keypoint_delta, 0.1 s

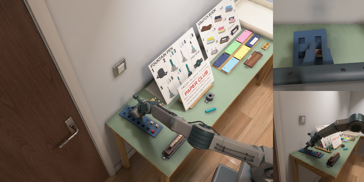R -122 1353 828, -55 73 41, 61 1 79, 13. Base. Camera 1389, -6 81 58, 100 7 0

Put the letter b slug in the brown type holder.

R501495500507500509492500489
